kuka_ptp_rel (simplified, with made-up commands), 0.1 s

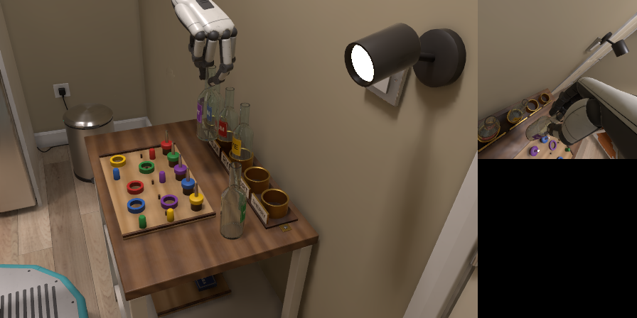R joints -4 20 83 -60 80 57, 698 -77 294, -3 -1 -100, 43 -90 0, 16, tips 21 43 177, 34 79 178, 9 80 178, -14 60 80, -31 60 72. Torso joints 464. Base. Camera 364 -945 690, 36 75 -56, 91 -40 5

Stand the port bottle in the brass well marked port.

PTP_REL {A1 2.09, A2 1.32, A3 -2.16, A4 2.57, A5 -3.54, A6 -4.95}
GRIP(1.0)
